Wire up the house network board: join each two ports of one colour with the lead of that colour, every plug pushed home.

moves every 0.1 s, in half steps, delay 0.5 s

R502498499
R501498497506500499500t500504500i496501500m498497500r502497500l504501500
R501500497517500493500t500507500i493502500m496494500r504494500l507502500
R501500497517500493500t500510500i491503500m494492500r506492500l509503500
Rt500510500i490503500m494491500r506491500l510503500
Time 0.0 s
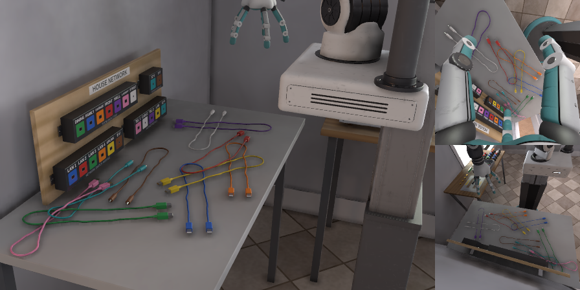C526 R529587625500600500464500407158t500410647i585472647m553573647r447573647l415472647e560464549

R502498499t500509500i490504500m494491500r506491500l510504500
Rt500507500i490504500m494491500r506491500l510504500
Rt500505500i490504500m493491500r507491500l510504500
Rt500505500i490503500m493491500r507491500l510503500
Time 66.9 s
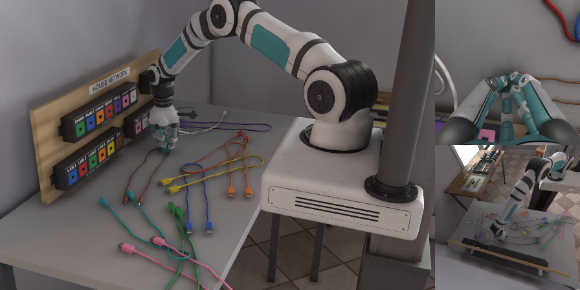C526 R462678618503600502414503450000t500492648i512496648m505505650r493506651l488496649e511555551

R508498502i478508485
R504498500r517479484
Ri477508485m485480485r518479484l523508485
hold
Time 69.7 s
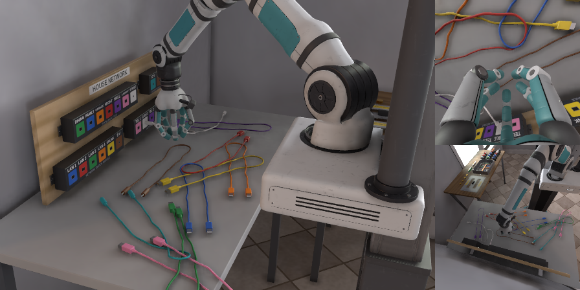C526 R465659596509600497406510534032t500476647i524493647m515519647r484518647l477493647e512533538

R478504423495574498500r501500500
R478504423495574498500
R478504423495574498500
R477506421493574499500
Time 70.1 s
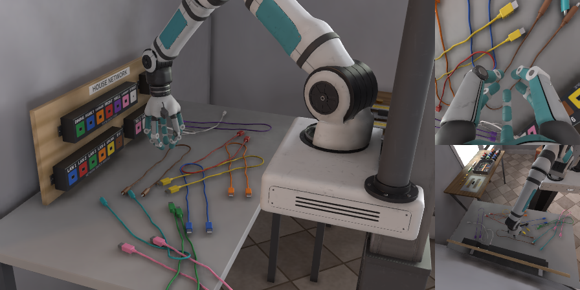C526 R460659579508599490439513578031t500476647i523493647m515519647r485518647l478493647e510530532

R480510422494572501500
R484516438497560502500
R489522456497544502500
R494526476497524502500
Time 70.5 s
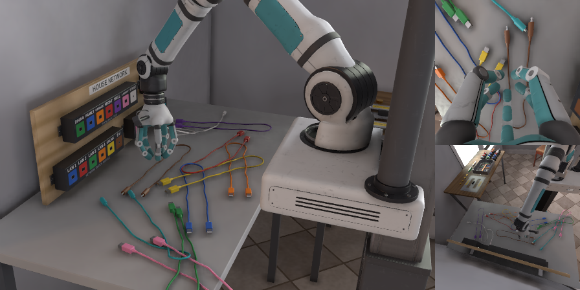C526 R454661562502599483490517598030t500477647i522493647m513519647r486518647l478493647e508526526

R501526493
R503514501
R501504502
hold
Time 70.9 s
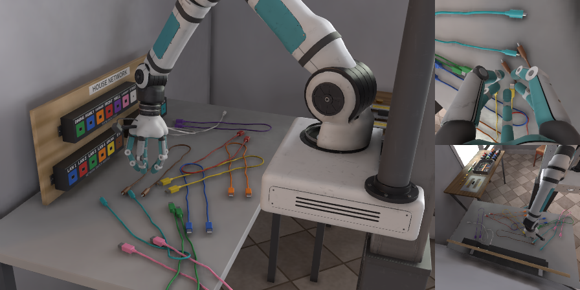C526 R450664548493598481534520592030t500477647i522493647m513519647r486518647l478493647e507524522

R502498499
hold
hold
hold
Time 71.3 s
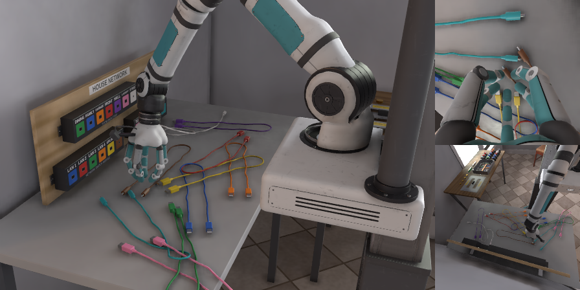C526 R450668547492598481537521591030t500477647i522493647m513519647r486518647l478493647e505526523

hold
hold
R503500501
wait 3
R502514499503496498500
R503528496510492497500
R500536491515494494500
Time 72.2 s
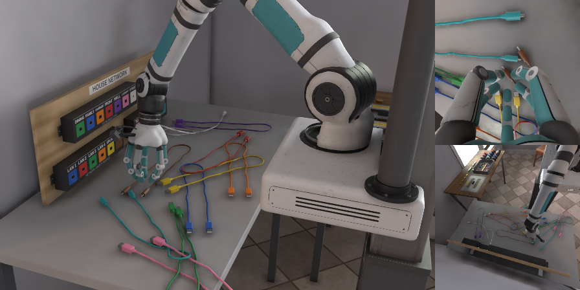C526 R450668547492598481537521591030t500477647i522493647m513519647r486518647l478493647e505526523

R498532488519498494500
R499526489516500496500
R501518493508500498500
R501512497
R503506501502500499500
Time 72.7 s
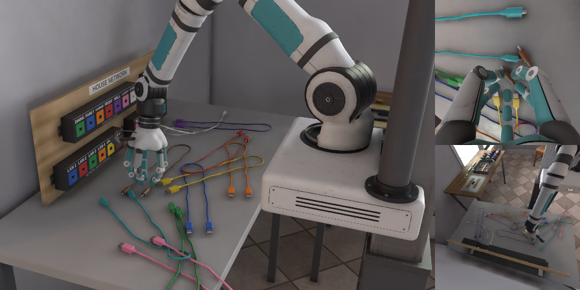C526 R450673547495599485534516593030t500477647i522493647m513519647r486518647l478493647e502529522

hold
hold
Ri499500500m499498500r501499500l501500500
R503500501i495501500m497496500r504496500l505501500
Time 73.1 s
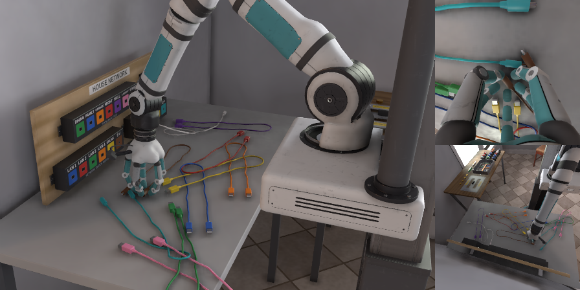C526 R449678545498600494534507594030t500477647i522493647m513519647r486518647l478493647e499531520

Ri495502500m497495500
R502500499i495502500m497495500r504495500l505502500
Ri494502500m497495500r504495500l505502500
Ri494502500m496495500r504495500l505502500
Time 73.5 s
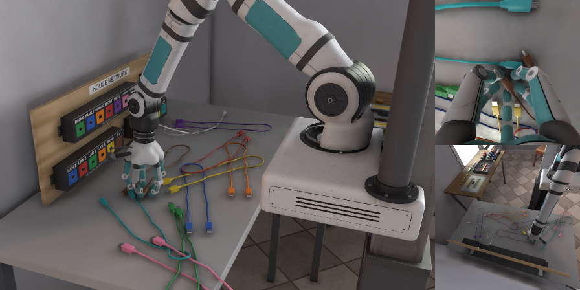C526 R449678545498600494534506594030t500476647i522493647m513519647r486518647l478493647e499531519

Ri494502499m499499499r501499499l505502499
Ri494502499l506502499
Ri494502500l501500500
Rt500504499i496501498m496495498r504495498l504501498
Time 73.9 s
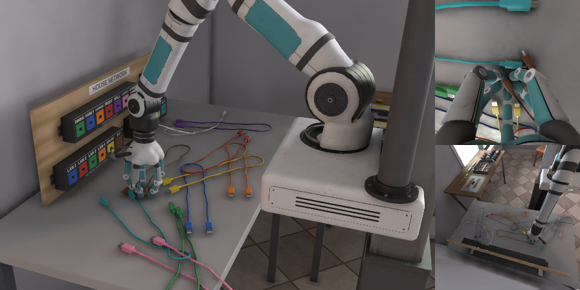C526 R449678545498600495534506594023t500477647i518494647m510514647r490514647l482494647e499531519

R503498501497500502500t500504498i496501497m496494497r504494497l505501497
R505498504481500506500t500501499i499500498m499498499r502498499l502500499
R507496508466500512500t500499500i501500500m501502500r499502500l499500500
R506494510459500516500t500498500i501500500m502503500
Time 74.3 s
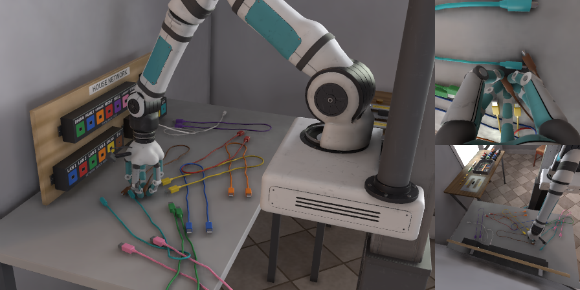C526 R449678545498600495534506594020t500477647i512496647m509513647r491513647l486496647e499531519

R504494511457500517500t500498500i502499500r498503500l499499500
R504494511457500517500i501499500r499502500l499499500
R504494511460500515500
R504496507475500509500
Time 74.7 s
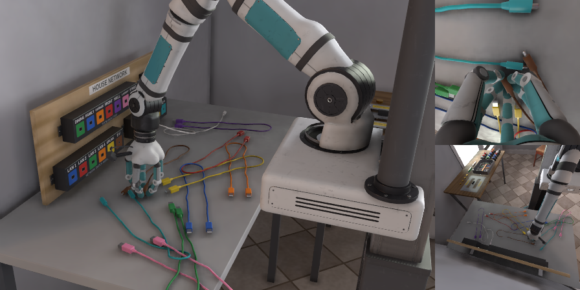C526 R449678545495599485534516593018t500477647i512497647m509511646r492511646l486496647e501532524

R503498501491500505500
Rt500501500
Rt500502500
Ri498500499m499500500r501499500l502500499
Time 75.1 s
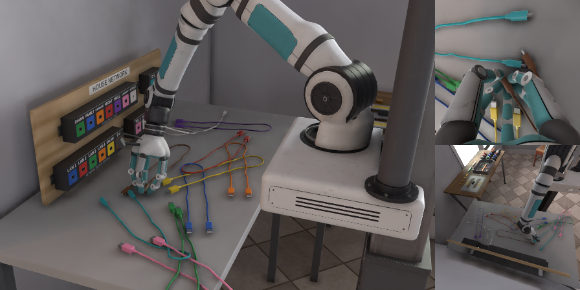C526 R450677547484588455530548583023t500475647i514496647m510513646r490514647l485496647e504540536

R501500502496500500500t500504500i494501499m497497500r503496500l506501499
R502500503490500503500t500505500
R505502504t500501500i499500500m497496500r503495500l501500500
R505502504497500502500t500504498i494502496m497496497r503495497l506502497
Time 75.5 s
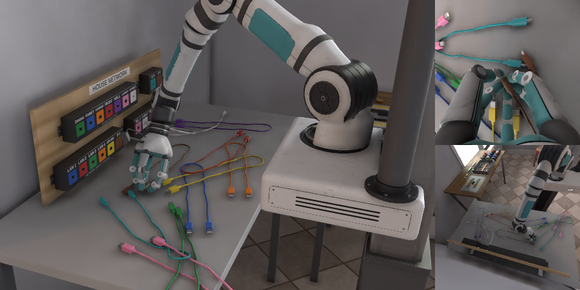C526 R450677547481584449528555579024t500476647i514496647m510514646r490514647l485496647e504541537

Rt500512493i483505488m491487490r510487489l517505489
Rt500520488i473508480m485480482r515480481l526508480
Rt500520487i471509477m485479481r516479480l529508477
Rt500514492l529506478
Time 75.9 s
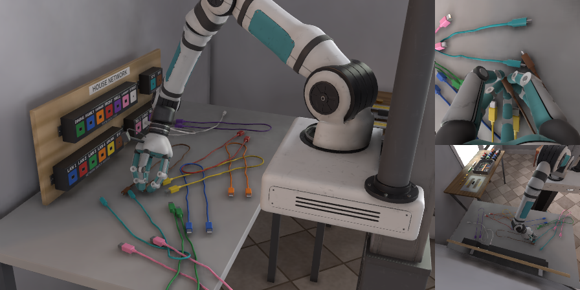C526 R450677547480581445527558577019t500478647i512496648m509513647r491513648l487496648e505544539

R502490499502500499500i473508479l528504480
R502482499503500498500t500512493
R501474497506500499500
R501470497508500498500
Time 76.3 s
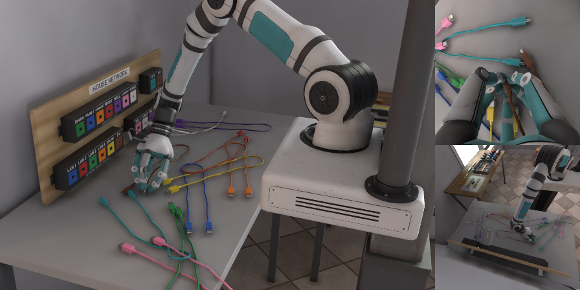C526 R450677548480581445527559576007t500484644i511497646m506507643r494508643l488498646e505544540

R501472497507500496500
R501478497505500497500
hold
R502494499
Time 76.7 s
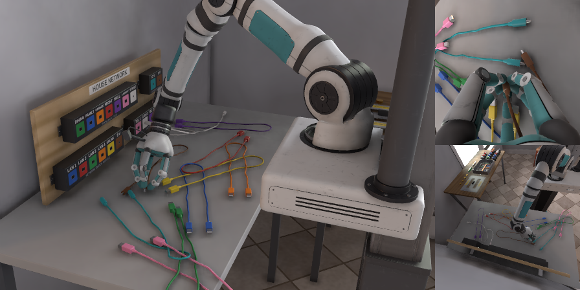C526 R450675548481582446528557577006t500485644i511497646m506507643r495507643l488498645e505541538

hold
hold
Rt500512494i473509479l528503480
hold
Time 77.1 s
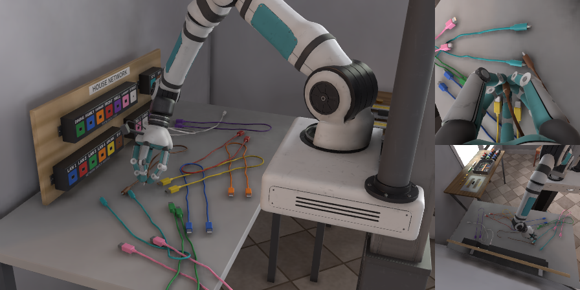C526 R450670548482585450529553580006t500484644i511497646m506507643r495507643l488498645e506536535

R502502499511500496500
R501506497528500489500
R500520496528500489500
R501538497516500496500
R502536499t500512493i472510478l529503479
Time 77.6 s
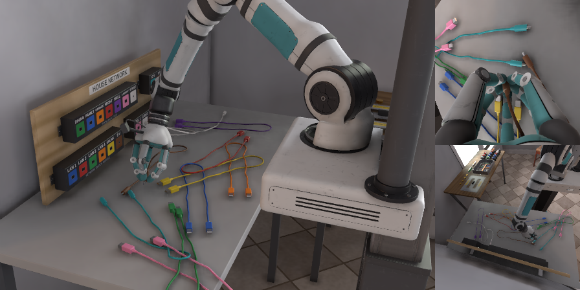C526 R450670548482585450529553580006t500484644i511497646m506507643r495507643l488498645e506536535

R501514502
hold
hold
R502498499t500511494i475509481m488484486r512484486l526504482
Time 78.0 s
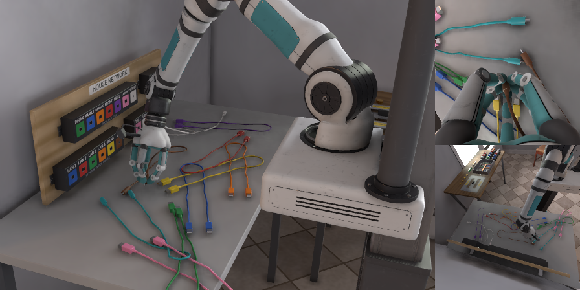C526 R450674547487592464531538587006t500484644i511497646m506507643r495507643l488498645e504535531

Rt500505497i488504492m494493494r506492494l513501492
Rt500499500i499500500m500499500r500499500l501500500
Ri501500500m500501500r500501500l499500500
hold
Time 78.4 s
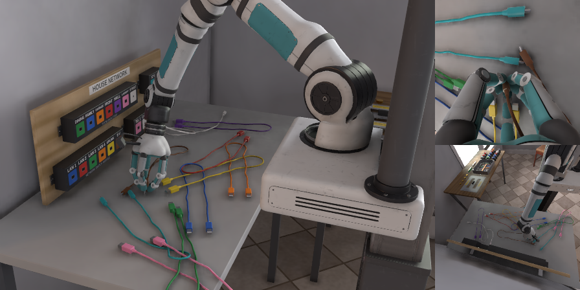C526 R450677548487593465531538587006t500484644i511497646m506507643r495507643l488498645e503536531

Rt500500499i500500499m500500499r500500499l500500499
Rt500498500i501500499m501501499r499501499l500499499
Rt500493500i505498499m504505500r496505500l495498499
Rt500487502i512496500m508511502r492511502l489495500
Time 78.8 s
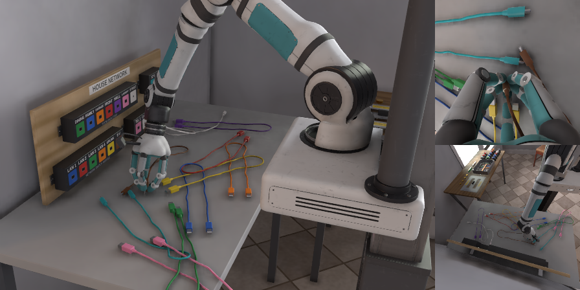C526 R450677548487593465531538587009t500483645i512496647m507508644r494508644l487497646e503536531

Rt500484502i516495501m510514503r490514503l486494501
Ri515495501m509513502r491513502l487494501
Rt500494500m506509501
Rt500499500m504506501r495507501
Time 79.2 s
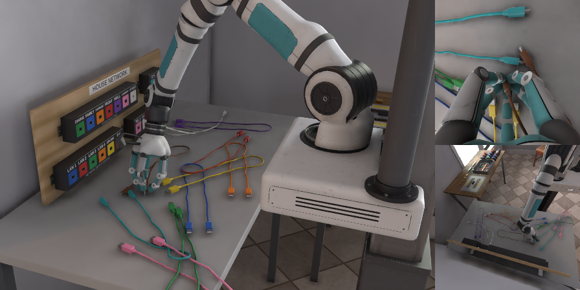C526 R450677548487593465531538587013t500481644i513496646m508509644r493510644l485497646e503536531

Rt500502500m503505501r496506501
Rm503505502r496506502l499500500
Rm503506502
Rr497506502
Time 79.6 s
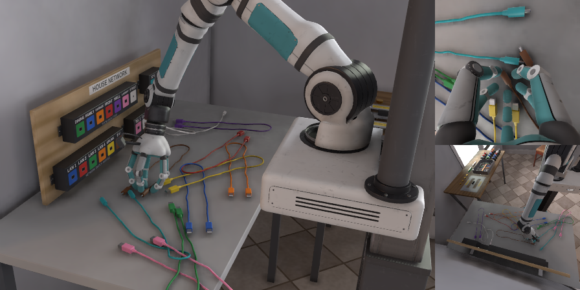C526 R450677548487593465531538587044t500465646i528491647m517522646r484522646l472491646e503536531

Rm503506502r496506502
Rm503506502
R503498501m503506502
R503490501m503506502r497506502
R502486499r497505502
R502482499m500501500r500500501
R502470499m498497499r502497499
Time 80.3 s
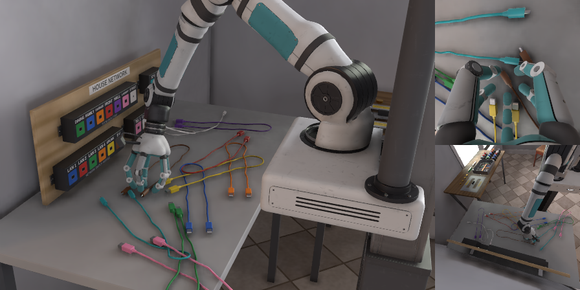C526 R450677548487593465531537587048t500467646i532490647m519525646r481525646l469490646e503536531

R502456499r503496499
R502448499
R502446499m499498500
R502462499
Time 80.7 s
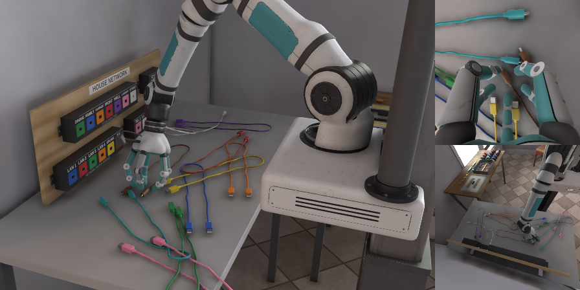C526 R450675548487593465531538587056t500467646i532490647m521531648r478531648l469490646e504534530

Rm500499500
R502498499
hold
Ri499500500m499499500r501499500
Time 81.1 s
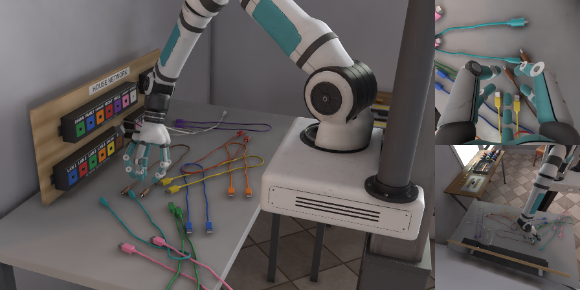C526 R450665548487593465531538587051t500467646i532490647m520528647r480527647l469490646e508527527

R504498503510500497500t500503500i496501500m497496500r503496500l504501500
R506498506521500493500t500507500i493502500r503495500
R503508505523500492500t500510500i495502500m497496500r503495500l505501500
R502522503519500494500t500504500i495502500m497495500r503495500l505502500
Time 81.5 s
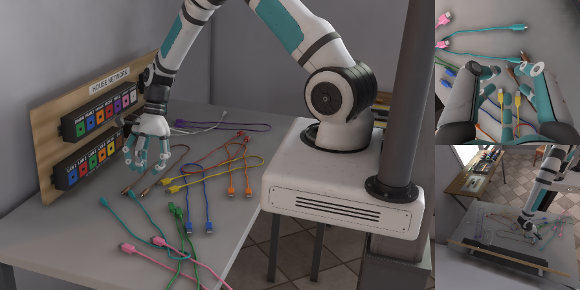C526 R450662548487593465531538587050t500467646i532490647m519527647r481527647l469490646e508526527

R503528501511500496500t500504500i495502500m497495500r503496500l505502500
R503522501i496501500l505502500
R501512502t500505498i494502497m496495497r504495497l505502497
Rt500499500i499500500m499499500r501499500l501500500
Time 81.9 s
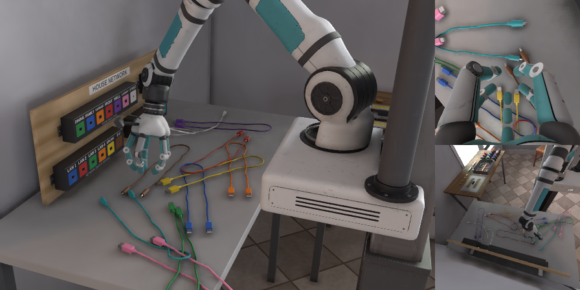C526 R450663549490596474533528590042t500471646i528491647m517524647r483524647l472491647e508524524

Rt500499500m500501500
Rt500499501m501501501l499500501
hold
hold
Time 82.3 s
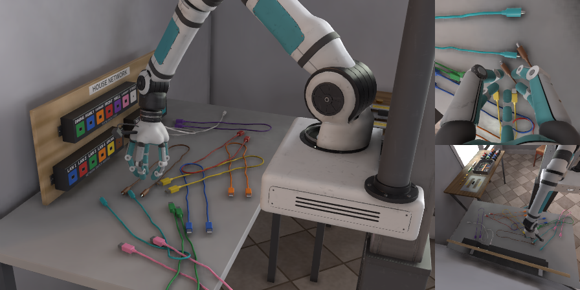C526 R451668549493598480533521592032t500476646i523493647m514519647r486519647l477493647e506527524

hold
R499514487503502498500
R495530475509504495500
R493536474515502494500
R494532481519502494500
R498526488516500496500
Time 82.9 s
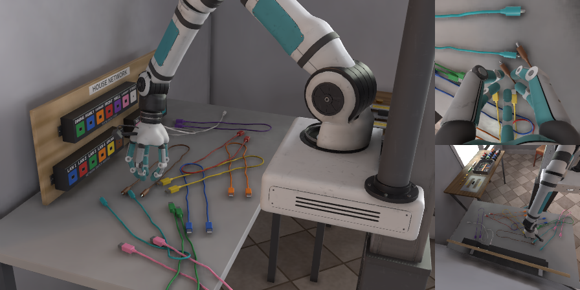C526 R451668549493598480533521592030t500477646i522493647m514518646r486519647l478493646e506527524

R499520494508500498500
R502512499
R503506501
hold
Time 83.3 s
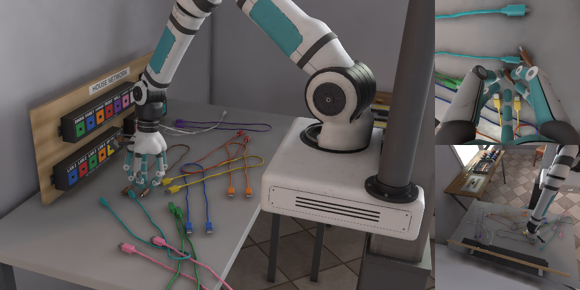C526 R449675545496599488535512593030t500477646i522493647m514518646r486519647l478493646e501529520

R502502499
Rm500501500
R502502499500500500500
Rt500500501
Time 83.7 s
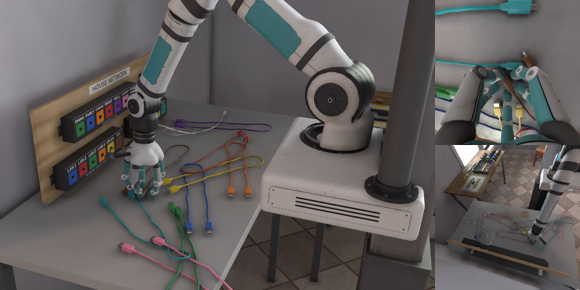C526 R449678544498600494536506593030t500477646i522493647m514518646r487518647l478493646e499531519

hold
Rr500502501
Ri497501500m499499500r501499500l502500500
Ri495502499m498497500r503496500l504501500
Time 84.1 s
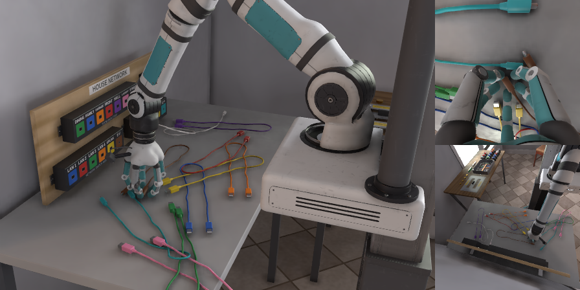C526 R449679544498600494536506593029t500477646i522493647m514518646r487518646l478493646e499531519

R502500499i495502499
Ri495502499m498496500r503496500l504501500
Ri496501500m497496500r503496500l504501500
Rr503496500l504501500
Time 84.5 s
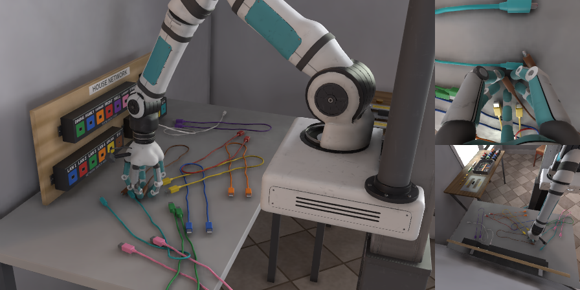C526 R449679544498600495536506593030t500477647i522493647m514519646r487518646l478493646e499531519

Ri496501500m497496500r503496500l504502500
Rt500500499i496501500m500501500r501500500l504502500
Ri496501500r500501500l505502500
Ri501500500l505501500
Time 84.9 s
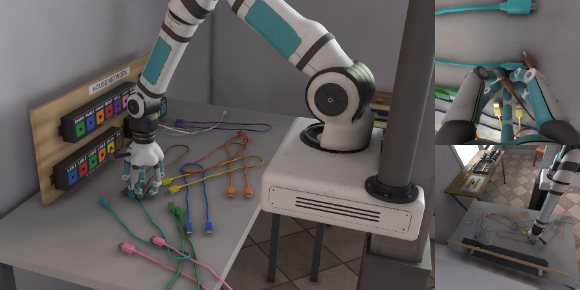C526 R449679544498600494536506593024t500477647i517495646m512516646r489514646l482494646e499531519

Rl505501500
Rt500503499i495501497m498496498r503497498l504501497
Rt500506498i490503495m495493496r505493496l507502495
Rt500505498i491502496
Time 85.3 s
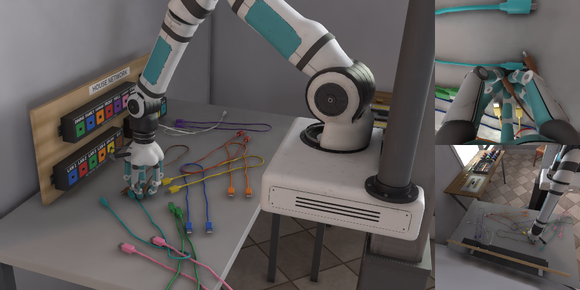C526 R449678544498600494536506593021t500477647i514495647m510514647r491512647l486496647e499531519

Rt500503499i493502497m497497498r503496498l504501497
Ri494501498m498498499
R502500499
Rl505501497
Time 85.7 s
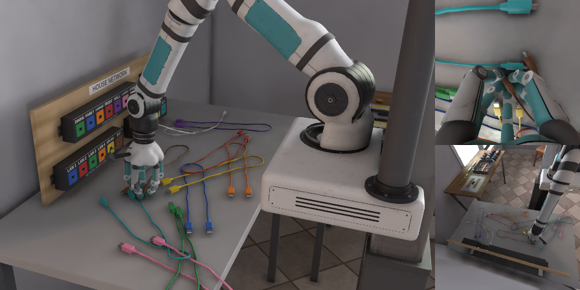C526 R449679544498600494536506593020t500478646i514496647m511514646r492512646l489497647e499531519

Ri493501496m497497498
Rt500503498i492501496m497496497r503496497l506501497
Rt500504498i491501496m496495497r504495497l507501497
hold
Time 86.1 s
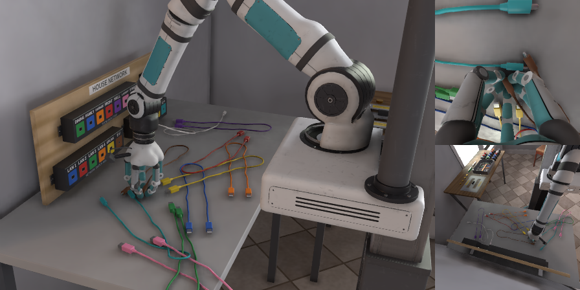C526 R449679544498600494536506593018t500478646i513497647m509513646r492511646l488497646e499531519

R502498499i491500496m497496498r504495497
R503498501495500503500t500503499i494500497m498498499r503497498l504501498
R505498504479500507500t500501499i499500499m500499499r501499499l501500499
R507496508464500513500t500499500i501500500m500501500r500501500l499500500
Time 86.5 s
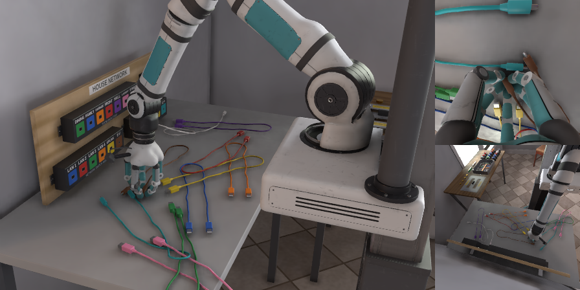C526 R449679544498600494536506593017t500479646i513497646m509512645r492510646l488497646e499531519

R506494510459500516500m500501500r499501500
R504494511458500519500
R504494511458500519500
R504496511463500516500
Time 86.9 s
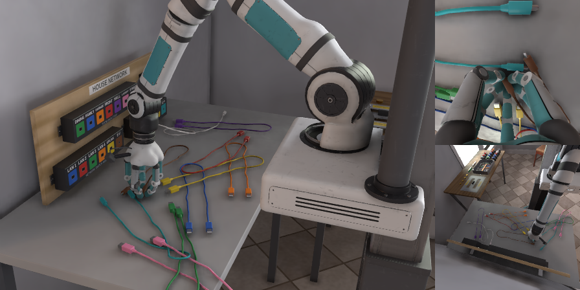C526 R449679544497599491536510593017t500479646i513496647m509512646r492510646l488497646e500531521

R503496505477500508500
hold
Ri499500499l501500499
Rr501499499
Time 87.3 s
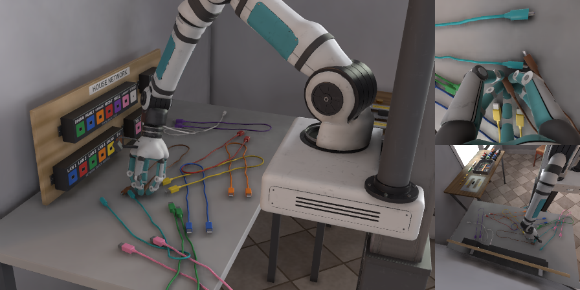C526 R449678545485591461533542585020t500477646i514496647m509513646r491511646l487496646e503538533

Rt500501501i499499500m500500501r501499500l500499500
R502500503495500503500t500504501m498497501r503497501l499499501
R503500505491500505500i500499500
R505502504t500499500m497496500r503496500
